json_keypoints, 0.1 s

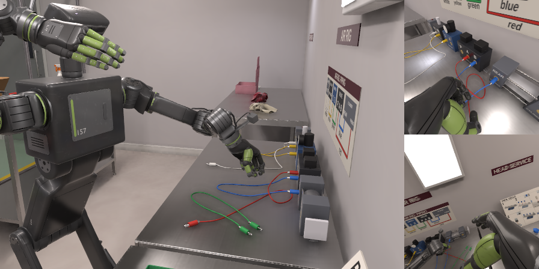R 335 -137 481, 21 80 -56, 98 -18 10, 96, tips 15 -12 123, 21 106 124, 4 106 125, -13 107 122, -28 104 102. L 573 236 96, 46 -21 -86, -7 -98 20, 13, tips 17 -27 107, 17 -67 108, 6 -43 74, -10 -41 66, -22 -39 59. Base. Camera 941 -680 520, -51 81 -28, 85 53 0
{"right": {"points": [309.4, -233.4, 547.9, 278.0, -126.4, 475.0, 391.4, -147.7, 487.0], "thumb": [15.0, -12.0, 123.1], "index": [21.1, 105.6, 124.2], "middle": [4.0, 106.3, 125.3], "ring": [-12.5, 106.7, 121.6], "little": [-28.1, 104.4, 102.2]}, "left": {"points": [517.6, 261.2, 199.6, 571.9, 219.8, 99.6, 574.1, 251.9, 92.9], "thumb": [17.3, -27.2, 106.8], "index": [17.3, -67.0, 107.8], "middle": [6.4, -43.3, 74.3], "ring": [-9.8, -40.5, 65.7], "little": [-21.6, -38.9, 59.2]}, "base": [0.0, 0.0, 0.000]}

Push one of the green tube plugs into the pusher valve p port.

{"right": {"points": [309.3, -233.8, 547.6, 277.9, -126.6, 474.8, 391.3, -148.1, 486.8]}, "left": {"points": [513.7, 199.4, 192.8, 563.9, 159.9, 89.9, 570.4, 192.0, 86.0], "thumb": [17.0, -26.5, 106.8], "index": [16.8, -66.8, 107.5], "middle": [6.3, -43.1, 74.1], "ring": [-9.8, -39.8, 65.2], "little": [-21.1, -39.1, 58.6]}, "base": [-0.1, 0.0, 0.000]}
